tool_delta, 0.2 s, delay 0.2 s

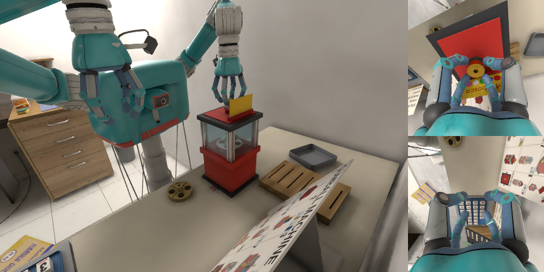R -165 102 321, -1 100 0, -9 0 -100, 43, tips 0 -28 123, 28 0 123, 0 28 123, -28 0 123. L 69 166 583, 0 100 0, 41 0 91, 38, tips 0 26 123, 26 0 124, 0 -25 123, -26 0 123. Base. Camera 484, -3 45 89, 100 7 0

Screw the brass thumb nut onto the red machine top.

R500500500t500500500i501500500m500500499r499500500 L500500500500500500492t500496501i494500500m500504501r506500500
